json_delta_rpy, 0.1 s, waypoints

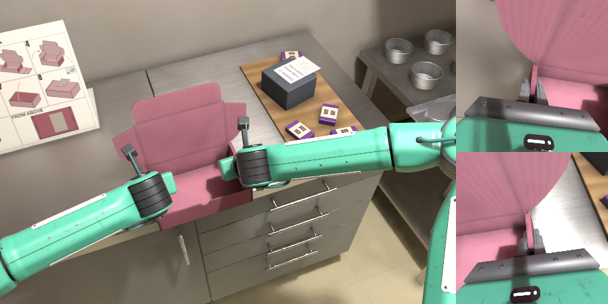R 682 -169 29, 68 -1 -74, 2 -100 3, 9. L 683 50 39, 68 1 -73, 1 -100 -1, 10. Base. Camera 105 15 786, 62 -18 -76, -32 -95 -4

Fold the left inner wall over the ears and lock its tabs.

{"right": {"position": {"x": 1.9, "y": 0.4, "z": -12.9}, "rotation": {"roll": -1.2, "pitch": 0.5, "yaw": 0.0}, "grip": 0.06}, "left": {"position": {"x": 1.0, "y": -0.1, "z": -6.4}, "rotation": {"roll": 1.2, "pitch": 0.9, "yaw": 0.6}, "grip": 0.09}, "base": {"forward": 0.0, "left": 0.1, "turn_left": 0.0}}
